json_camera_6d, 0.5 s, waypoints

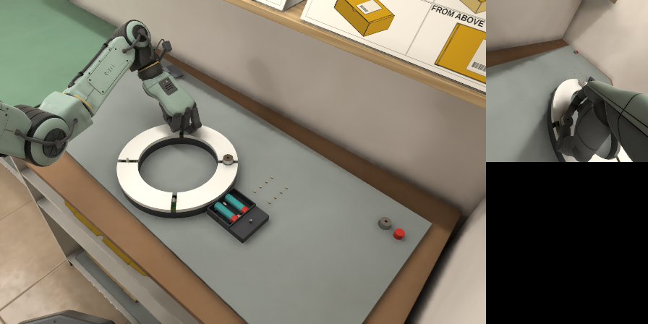R -169 -91 1051, -5 69 72, 78 47 -40, 11, tips 22 34 129, 24 75 131, 8 53 77, -13 51 68. Base. Camera 1510, 5 -69 -72
{"arm": {"position": [-0.169, -0.091, 1.051], "rotation": [0.620, -0.546, 0.563, 0.783, 0.473, -0.403], "gripper": 0.011, "thumb": [0.022, 0.034, 0.129], "index": [0.024, 0.075, 0.131], "middle": [0.008, 0.053, 0.077], "ring": [-0.013, 0.051, 0.068]}, "base": [0.000, 0.000, 0.000]}

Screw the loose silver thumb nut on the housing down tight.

{"arm": {"position": [-0.167, -0.091, 1.051], "rotation": [0.027, -0.720, 0.693, 0.998, 0.054, 0.017], "gripper": 0.017, "thumb": [0.022, 0.031, 0.128], "index": [0.023, 0.081, 0.131], "middle": [0.008, 0.053, 0.082], "ring": [-0.013, 0.050, 0.073]}, "base": [0.000, 0.000, 0.000]}
